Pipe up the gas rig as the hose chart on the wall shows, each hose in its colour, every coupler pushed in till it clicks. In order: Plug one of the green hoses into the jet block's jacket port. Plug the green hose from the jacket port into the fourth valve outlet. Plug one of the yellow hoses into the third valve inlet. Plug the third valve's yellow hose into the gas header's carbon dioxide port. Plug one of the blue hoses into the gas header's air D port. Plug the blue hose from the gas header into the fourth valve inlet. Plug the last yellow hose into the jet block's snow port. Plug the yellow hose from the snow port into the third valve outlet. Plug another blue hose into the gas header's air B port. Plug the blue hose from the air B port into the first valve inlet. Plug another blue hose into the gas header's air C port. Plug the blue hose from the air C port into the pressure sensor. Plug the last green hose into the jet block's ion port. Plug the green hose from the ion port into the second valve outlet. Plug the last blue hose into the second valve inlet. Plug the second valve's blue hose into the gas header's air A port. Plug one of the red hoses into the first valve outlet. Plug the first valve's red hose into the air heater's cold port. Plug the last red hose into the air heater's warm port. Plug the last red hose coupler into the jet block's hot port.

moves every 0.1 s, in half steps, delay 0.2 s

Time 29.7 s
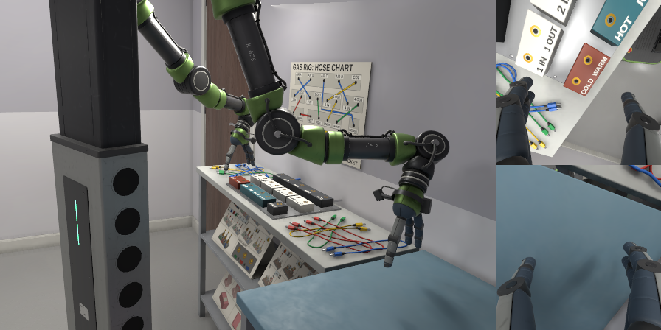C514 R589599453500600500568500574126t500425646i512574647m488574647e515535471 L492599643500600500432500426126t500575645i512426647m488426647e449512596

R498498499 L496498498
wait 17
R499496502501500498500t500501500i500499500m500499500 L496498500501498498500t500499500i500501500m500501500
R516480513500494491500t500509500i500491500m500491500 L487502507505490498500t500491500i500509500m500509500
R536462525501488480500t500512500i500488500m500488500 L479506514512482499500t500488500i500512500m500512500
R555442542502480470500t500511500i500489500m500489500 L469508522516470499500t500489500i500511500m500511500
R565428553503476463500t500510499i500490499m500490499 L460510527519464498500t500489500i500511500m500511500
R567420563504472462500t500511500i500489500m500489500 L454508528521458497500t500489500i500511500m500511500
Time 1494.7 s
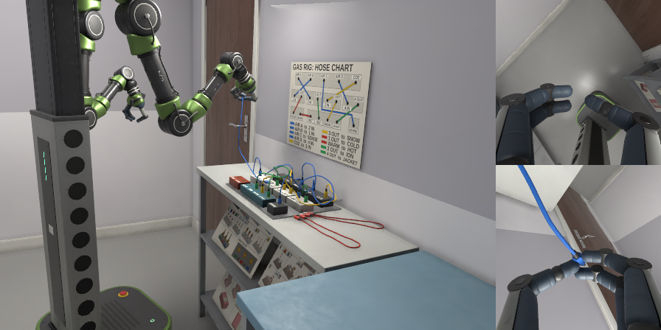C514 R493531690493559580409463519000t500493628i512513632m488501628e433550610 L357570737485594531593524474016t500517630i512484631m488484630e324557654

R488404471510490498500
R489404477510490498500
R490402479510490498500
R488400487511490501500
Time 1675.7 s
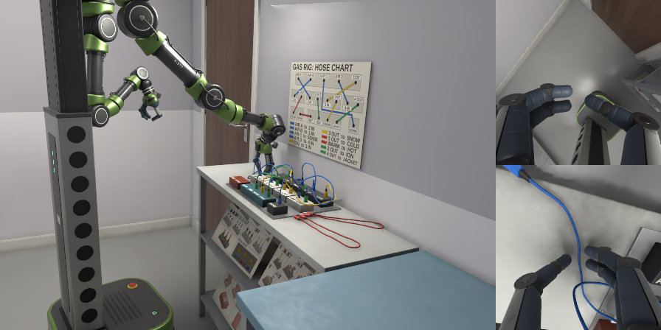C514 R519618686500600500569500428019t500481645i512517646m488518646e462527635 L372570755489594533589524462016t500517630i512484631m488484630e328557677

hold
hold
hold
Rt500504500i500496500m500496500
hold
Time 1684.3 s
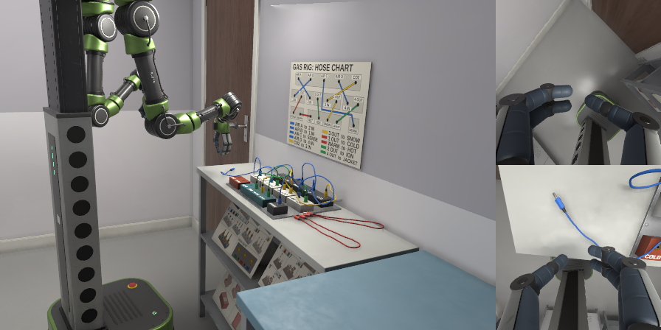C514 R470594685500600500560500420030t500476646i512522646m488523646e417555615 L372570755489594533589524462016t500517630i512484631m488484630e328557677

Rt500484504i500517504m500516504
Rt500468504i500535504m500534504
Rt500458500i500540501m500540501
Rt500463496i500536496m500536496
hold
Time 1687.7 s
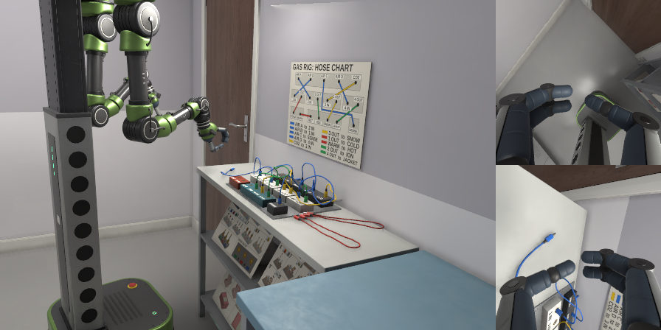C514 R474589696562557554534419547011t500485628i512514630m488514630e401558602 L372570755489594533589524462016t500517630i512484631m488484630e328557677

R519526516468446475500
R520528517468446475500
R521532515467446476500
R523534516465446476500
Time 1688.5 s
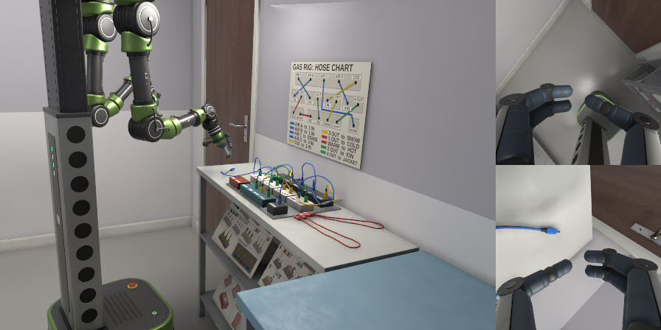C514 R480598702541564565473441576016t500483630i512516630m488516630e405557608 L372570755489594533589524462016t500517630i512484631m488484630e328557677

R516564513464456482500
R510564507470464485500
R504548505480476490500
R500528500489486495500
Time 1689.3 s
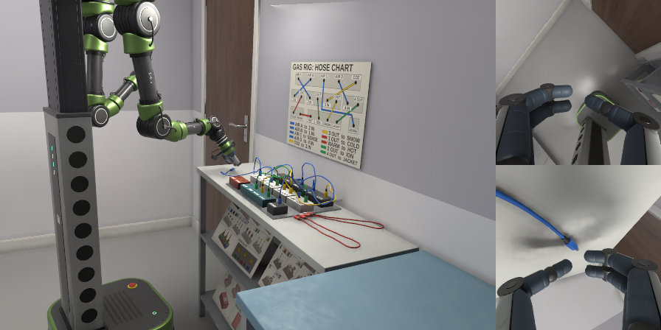C514 R484614706527578556436471571016t500483630i512516630m488516630e410556615 L372570755489594533589524462016t500517630i512484631m488484630e328557677

R497508496
R496518494500498500500
R495524493500496500500
R495526493
R494524495500496500500
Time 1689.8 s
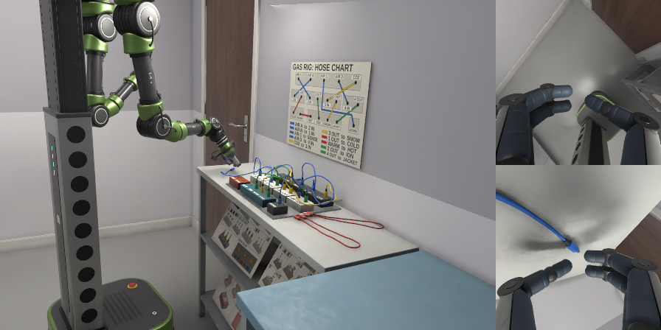C514 R484616706527578556436471571016t500483630i512516630m488516630e410556615 L372570755489594533589524462016t500517630i512484631m488484630e328557677

R497518496
R499510497
hold
hold
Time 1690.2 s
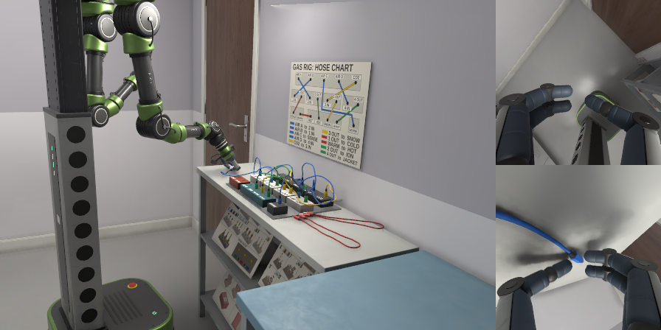C514 R483620705526578557434471569016t500483630i512516630m488516630e410556615 L372570755489594533589524462016t500517630i512484631m488484630e328557677

R498500499
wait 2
R499502497502500501500t500505500i500495500m500495500
R501506498504500505500
R502506496504500506500t500505500i500495500m500495500
R502506496504500506500t500504500i500495500m500495500
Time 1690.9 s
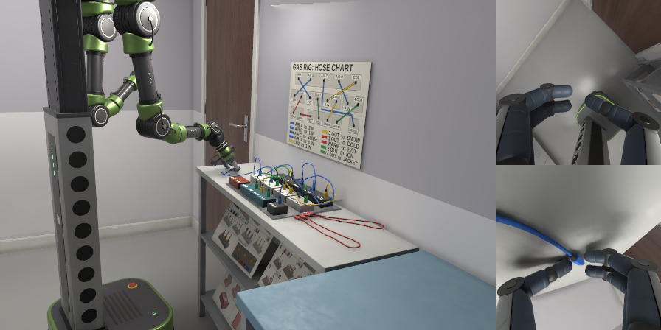C514 R483621705526578557434471569014t500484629i512515631m488515631e410556615 L372570755489594533589524462016t500517630i512484631m488484630e328557677

R502506496502500505500t500499500i500501500m500495500
R501508498i500500499m500495500
R501508498501500503500t500498500m500495500
Rt500500501i500499500m500501501
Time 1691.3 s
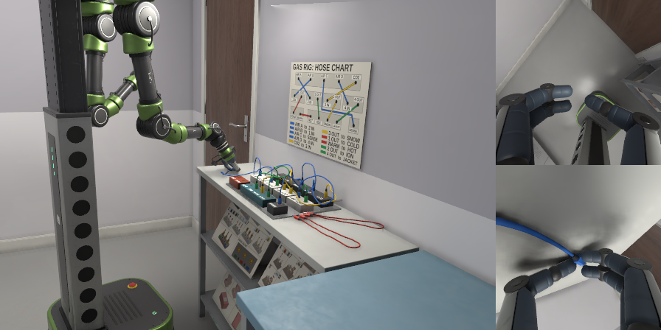C514 R483621705523578559435468569005t500489629i512513631m488509630e411556615 L372570755489594533589524462016t500517630i512484631m488484630e328557677

Rt500501501i500498500m500501501
Rm500502501
hold
hold
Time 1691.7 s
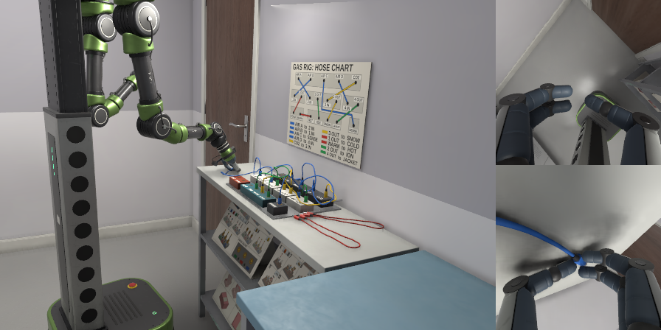C514 R483621705523578559435467568004t500489628i512513631m488507630e411556615 L372570755489594533589524462016t500517630i512484631m488484630e328557677

hold
Rt500502499i500495498m500499500
Rt500506496i500492496m500497498
Rt500508494i500490495m500495497
Rt500508495
Rm500497499
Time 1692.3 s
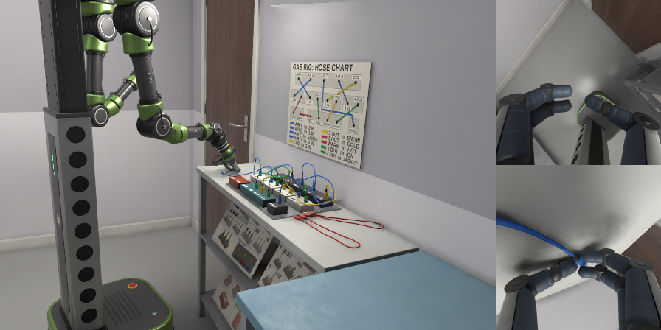C514 R483621705522578559435467568002t500490628i512513630m488506629e411556615 L372570755489594533589524462016t500517630i512484631m488484630e328557677

R499504497t500505498i500490496m500499500
R499496497
R499486497t500505498
R499478497i500488495m500497499
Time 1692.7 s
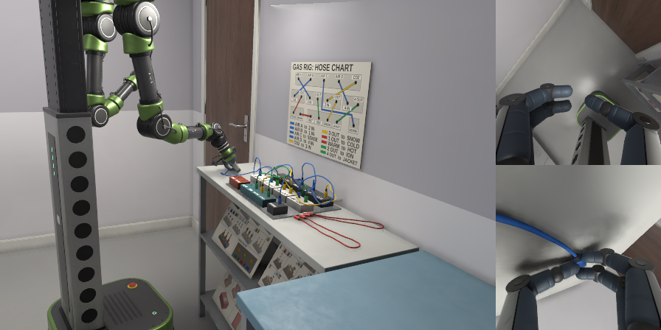C514 R484621705522578559435467568000t500493626i512514630m488503627e411556615 L372570755489594533589524462016t500517630i512484631m488484630e328557677

R498470499t500504499i500489495m500498500
R496472498t500501501i500492496m500501501
R498474499t500500501i500493496
hold
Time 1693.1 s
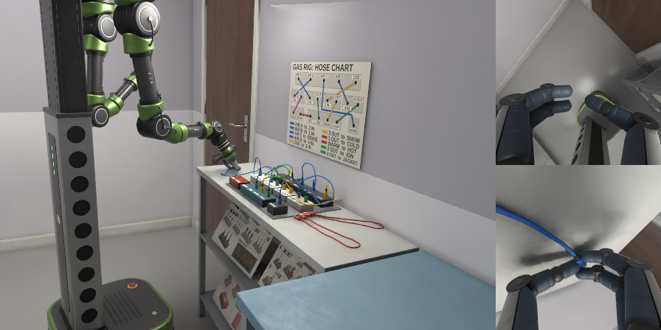C514 R484618705522578559435467569000t500492627i512513631m488502628e410556614 L372570755489594533589524462016t500517630i512484631m488484630e328557677

hold
Rt500503499i500493496
R499498497
hold
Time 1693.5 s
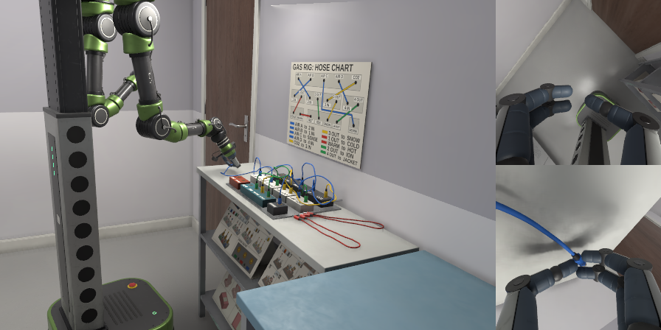C514 R483616705522578559435467569000t500491629i512512631m488504629e410556614 L372570755489594533589524462016t500517630i512484631m488484630e328557677

hold
hold
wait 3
R486498488500494500500
R469498477499486497500
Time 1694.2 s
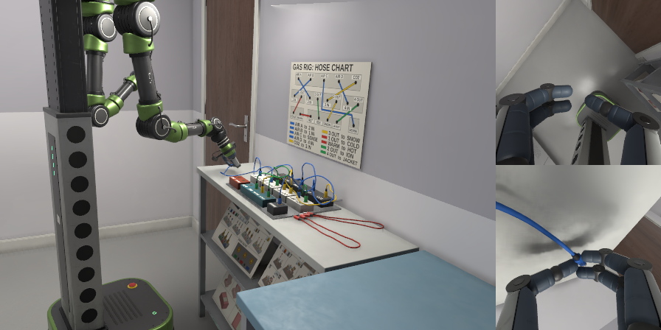C514 R484616705522578559435467569000t500491629i512512631m488504629e410556614 L372570755489594533589524462016t500517630i512484631m488484630e328557677

R448498460500474496500
R435498451500466491500
R429498446500460491500
R429500446500456491500
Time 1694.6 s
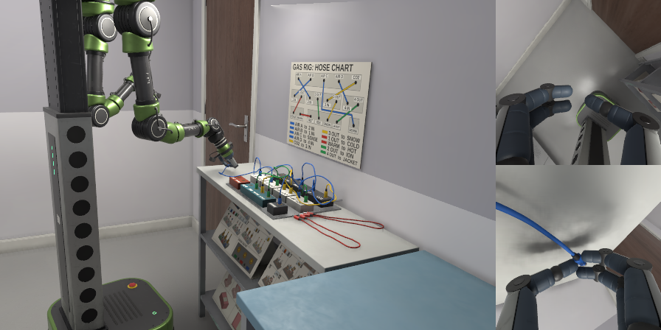C514 R477616700517578561427468561000t500491629i512512631m488504629e405557607 L372570755489594533589524462016t500517630i512484631m488484630e328557677

R435502451500456491500
R440504454500456491500
R448504460500456491500
R453506465500456491500
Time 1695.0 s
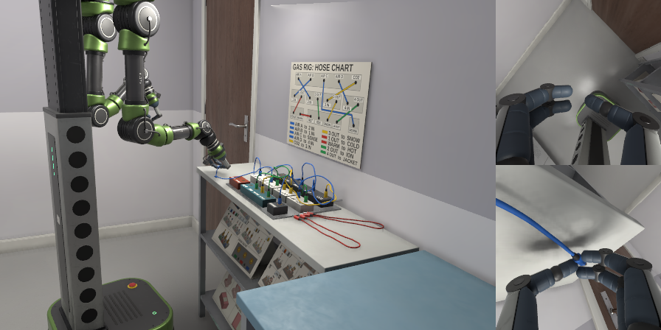C514 R466616692506577563413473541000t500491629i512512631m488504629e396557595 L372570755489594533589524462016t500517630i512484631m488484630e328557677

R459508470498456490500
R464510475498456490500
R471510478500456491500
R477510484500456491500
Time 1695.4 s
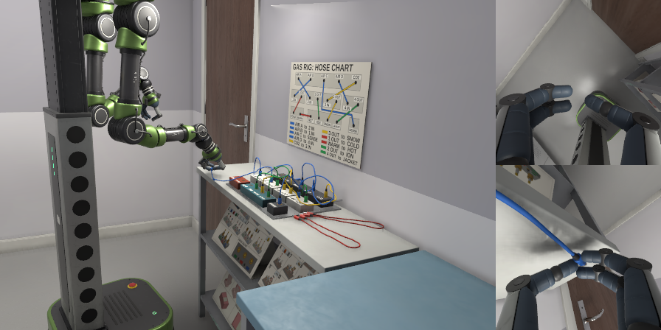C514 R459617687495578563405477521000t500491629i512512631m488504629e392557590 L372570755489594533589524462016t500517630i512484631m488484630e328557677

R484510487502462492500
R490510493501468494500
R494510495500480496500
R497508496
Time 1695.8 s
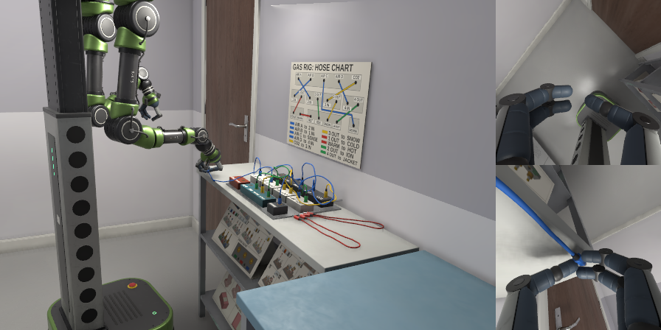C514 R455619685484578560402482498000t500491629i512512631m488504629e389556588 L372570755489594533589524462016t500517630i512484631m488484630e328557677

hold
hold
hold
R498502499
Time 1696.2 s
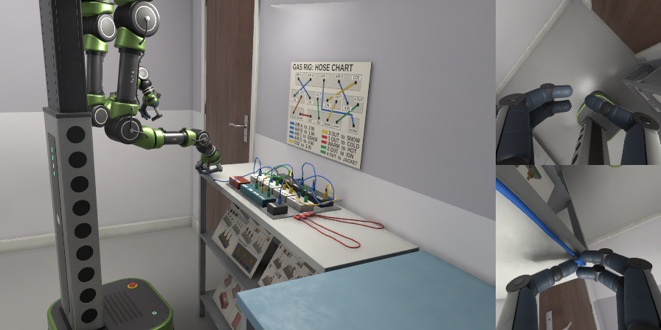C514 R455620684481579559402483491000t500491629i512512631m488504629e389556589 L372570755489594533589524462016t500517630i512484631m488484630e328557677

R498504499t500502500i500494497m500501501
R498506499t500501500
R498506499i500495497
R498508499t500501500m500501501
hold
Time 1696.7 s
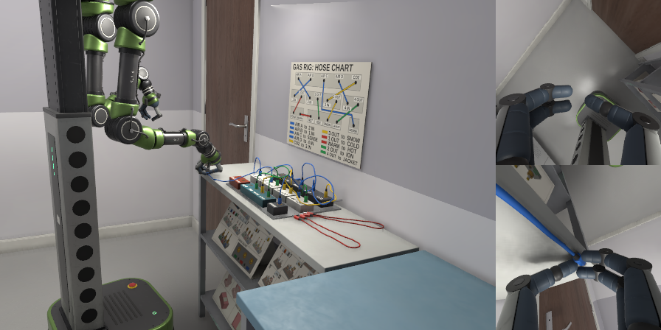C514 R455621684482579559402483492001t500490629i512512631m488504629e389556589 L372570755489594533589524462016t500517630i512484631m488484630e328557677

R498510499
hold
hold
hold
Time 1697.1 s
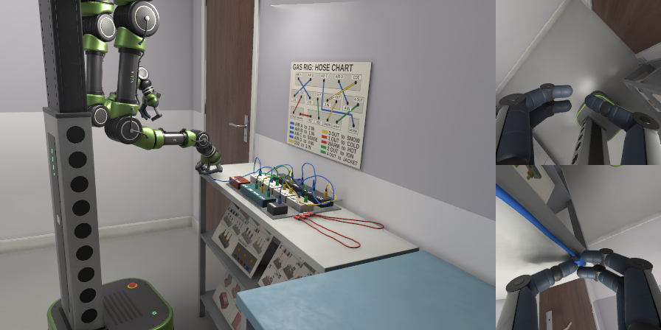C514 R455621684482578559402484492001t500491629i512513631m488504629e389556589 L372570755489594533589524462016t500517630i512484631m488484630e328557677

hold
Rt500504498i500492496m500499500
Rt500507496i500490495m500497499
Rt500509494i500488494m500495498
R499506497i500488493
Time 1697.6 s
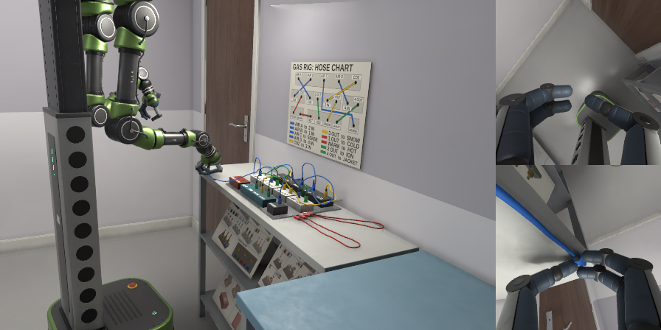C514 R455621684482578559402484492000t500491629i512513631m488504629e389556589 L372570755489594533589524462016t500517630i512484631m488484630e328557677

R499498497i500487493m500497499
R501486498t500506497m500497499
R512474504
R524462510t500505498i500488493m500499499
